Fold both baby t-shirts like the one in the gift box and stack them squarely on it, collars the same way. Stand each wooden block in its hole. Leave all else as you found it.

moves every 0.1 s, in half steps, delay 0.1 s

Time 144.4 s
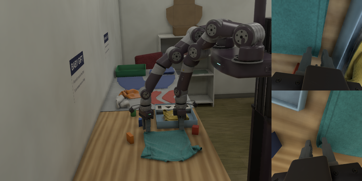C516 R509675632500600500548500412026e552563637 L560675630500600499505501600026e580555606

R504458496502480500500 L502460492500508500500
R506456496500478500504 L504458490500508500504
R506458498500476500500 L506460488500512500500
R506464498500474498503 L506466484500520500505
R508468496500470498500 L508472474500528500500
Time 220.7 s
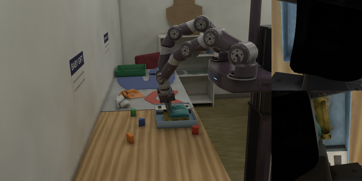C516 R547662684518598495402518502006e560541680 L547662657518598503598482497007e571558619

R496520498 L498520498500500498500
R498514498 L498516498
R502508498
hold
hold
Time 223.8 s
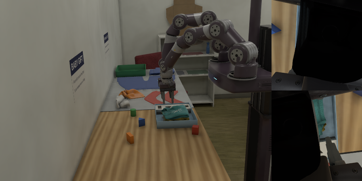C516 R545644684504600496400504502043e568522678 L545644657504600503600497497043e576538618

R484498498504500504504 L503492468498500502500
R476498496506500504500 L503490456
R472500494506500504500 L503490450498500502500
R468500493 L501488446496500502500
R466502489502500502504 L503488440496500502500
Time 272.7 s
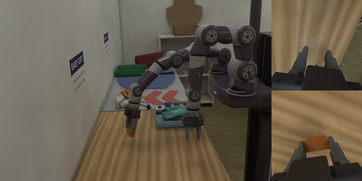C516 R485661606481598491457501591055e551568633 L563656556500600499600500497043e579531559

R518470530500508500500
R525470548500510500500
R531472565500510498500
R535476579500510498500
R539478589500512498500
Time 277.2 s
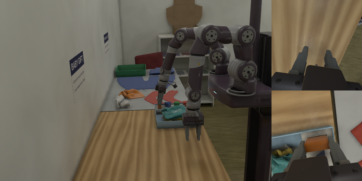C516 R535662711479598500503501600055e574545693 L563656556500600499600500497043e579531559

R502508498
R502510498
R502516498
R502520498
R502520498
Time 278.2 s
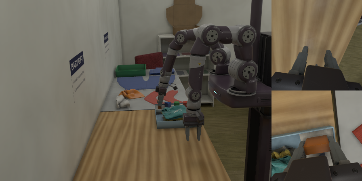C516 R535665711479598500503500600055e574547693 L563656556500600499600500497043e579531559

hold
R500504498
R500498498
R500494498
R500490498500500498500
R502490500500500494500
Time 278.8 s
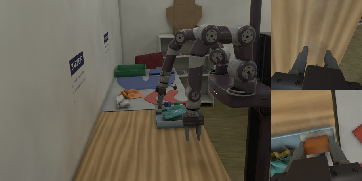C516 R535665710480598500503501600055e573546693 L563656557500600499600500497043e579531559

R502494500500498488500
R502498498500498484500
R502500498500500484500
R502498500500502490500
hold
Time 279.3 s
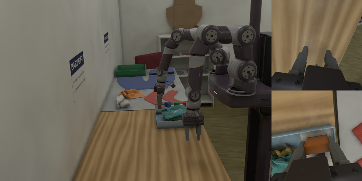C516 R535664710491600500502501600055e568545694 L563656557500600499600500497043e579531559

hold
hold
hold
R502500500
R504500500
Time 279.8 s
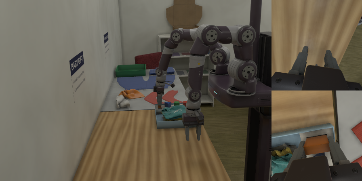C516 R535664711492600500503501600055e568545694 L563656556500600499600500497043e579531559

R504500500
R504502498
R502504498
R502504498
R502504500
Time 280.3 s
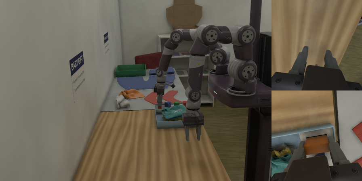C516 R535665711492600500503501600055e567546694 L563656556500600499600500497043e579531559

R502504500
R502504500
hold
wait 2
R502500498
R500502498
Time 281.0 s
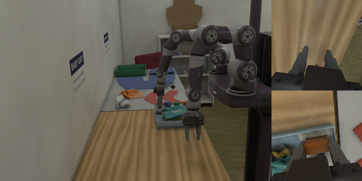C516 R535666711492600500503501600055e567547695 L563656556500600499600500497043e579531559

R500504498
R502506500
R502506500
R502504500
hold
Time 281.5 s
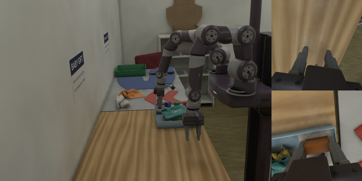C516 R535668711492600500503501600055e567548695 L563656556500600499600500497043e579531559

R502500498
hold
hold
R502498498500500500514
R502498498500500500507
R502498500
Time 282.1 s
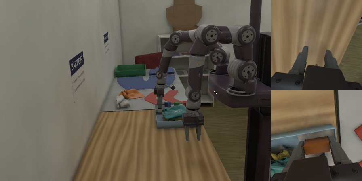C516 R535668710492600500503500600061e567548695 L563656556500600499600500497043e579531559

R502496500
hold
R502496498500500500504
hold
R502494500
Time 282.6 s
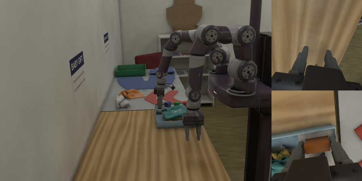C516 R535668710492600500503500600066e567548695 L563656556500600499600500497043e579531559

R502486500
R502474500
R502458500
R504448498
R504450498
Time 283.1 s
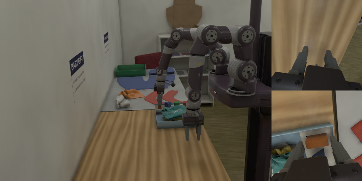C516 R535660711491600500503500600066e569541693 L563656556500600499600500497043e579531559

R504460498
R502476500
hold
hold
hold
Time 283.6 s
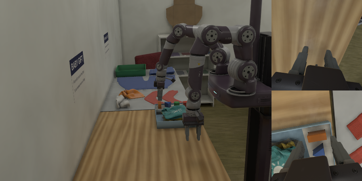C516 R536655711492600500503500600066e571537692 L563656556500600499600500497043e579531559

R508484504502488496503
R516470510502476494500
R520458516502472492500
R524452518500472492500
R526452520500472492500
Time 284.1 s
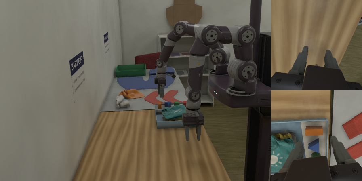C516 R539647714497600499484500599069e574532693 L563656556500600499600500497043e579531559

R528456524502472492500
R532462525502472494500
R538468527502470498500
R545470533500470500500
R553470537500472498500
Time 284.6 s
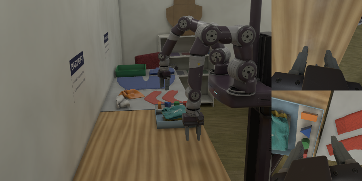C516 R548637721500600500458500591069e582525694 L563656556500600499600500497043e579531559

R557472539500472498500
R559474541502470498500
R559476541502472498500
R557478539502472498500
R553478537500472500500
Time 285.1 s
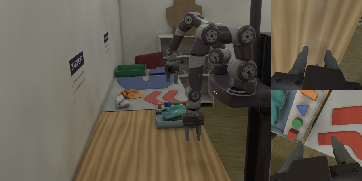C516 R563631732500600500436500577069e592520698 L563656557500600499600500497043e579531559

R549480533500472500500
R542484527502472498500
R532488521502472498500
R518492512
R506496504500494500500
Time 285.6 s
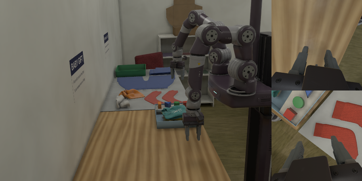C516 R572628738500600500420500560069e597518700 L563656557500600499600500497043e579531559

hold
hold
hold
hold
hold
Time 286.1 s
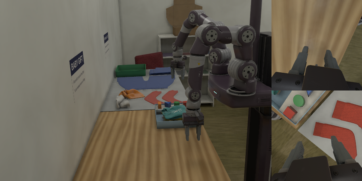C516 R572628739500600500419500559069e597518700 L563656557500600499600500497043e579531559

R502498498
hold
hold
hold
hold
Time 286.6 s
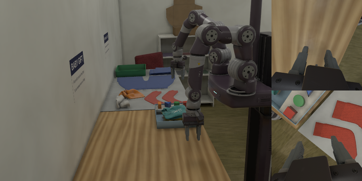C516 R572628739500600500419500559069e597518700 L563656557500600499600500497043e579531559

done
